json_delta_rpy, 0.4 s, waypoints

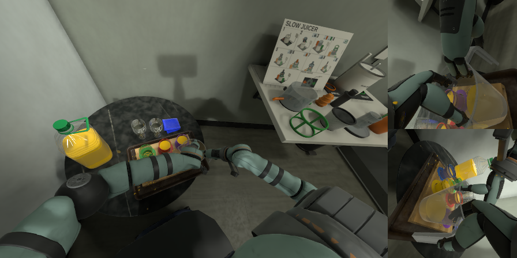R 387 -312 563, 29 -22 -93, 56 83 -2, 45, tips 12 11 105, 18 67 106, 4 69 106. L 432 -236 567, 11 9 -99, -65 76 -1, 81, tips 12 3 105, 17 -89 104, 4 -91 104. Base. Head -29 39. Camera 243 -43 1172, 42 -37 -83, -45 -88 16

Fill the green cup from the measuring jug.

{"right": {"position": {"x": -1.5, "y": -0.7, "z": 2.2}, "rotation": {"roll": -0.1, "pitch": 0.1, "yaw": -0.3}, "grip": 0.37, "thumb": {"thumb_x": 4.9, "thumb_y": 35.0, "thumb_z": -10.0}, "index": {"index_x": -0.7, "index_y": -23.6, "index_z": -5.4}, "middle": {"middle_x": -0.1, "middle_y": -14.6, "middle_z": -3.3}}, "left": {"position": {"x": 1.7, "y": 0.8, "z": 2.0}, "rotation": {"roll": 0.2, "pitch": 0.3, "yaw": 0.7}, "thumb": {"thumb_x": 2.3, "thumb_y": 34.9, "thumb_z": -20.0}, "index": {"index_x": 0.6, "index_y": -3.4, "index_z": -1.7}, "middle": {"middle_x": -5.9, "middle_y": -30.3, "middle_z": -16.7}}, "head": {"pan": 0.2, "tilt": 0.1}}
